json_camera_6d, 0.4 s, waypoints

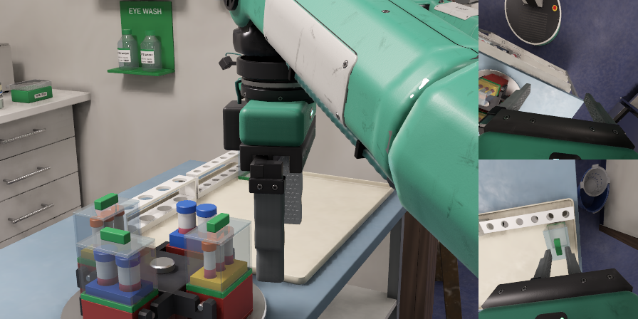R 44 -78 1549, 3 96 28, 46 -26 85, 27. L 36 64 562, 2 96 28, -20 28 -94, 110. Base. Camera 1354, -2 -96 -28
{"right": {"position": [0.044, -0.078, 1.549], "rotation": [-0.888, -0.105, 0.448, 0.459, -0.262, 0.849], "gripper": 0.027}, "left": {"position": [0.036, 0.064, 0.562], "rotation": [0.980, 0.037, -0.197, -0.199, 0.278, -0.940], "gripper": 0.110}, "base": [0.000, 0.000, 0.000]}

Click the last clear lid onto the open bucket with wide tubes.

{"right": {"position": [0.046, -0.046, 1.554], "rotation": [-0.892, -0.102, 0.441, 0.451, -0.263, 0.853], "gripper": 0.027}, "left": {"position": [0.036, 0.064, 0.562], "rotation": [0.980, 0.037, -0.196, -0.199, 0.279, -0.939], "gripper": 0.110}, "base": [0.000, 0.000, 0.000]}
